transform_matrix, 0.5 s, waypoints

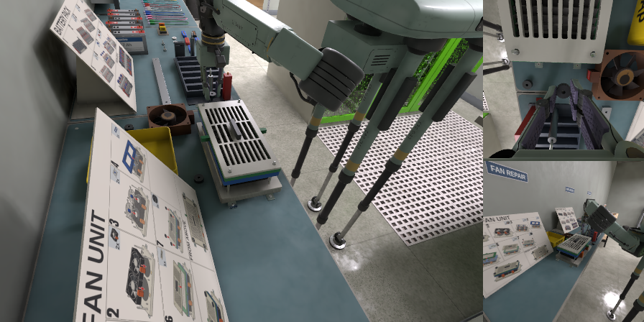R 591 -81 100, 0 0 -100, 100 3 0, 23. Base. Camera 768 623 513, -29 -65 -70, -94 31 9
matrix: -0.025 1.000 0.004 0.591 1.000 0.025 -0.002 -0.081 -0.002 0.004 -1.000 0.100; gripper: 0.023
base: 0.000 0.000 0.000

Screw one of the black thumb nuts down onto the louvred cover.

matrix: -0.250 0.968 0.003 0.630 0.968 0.250 -0.007 -0.024 -0.008 0.001 -1.000 0.135; gripper: 0.015
base: -0.001 0.000 0.000
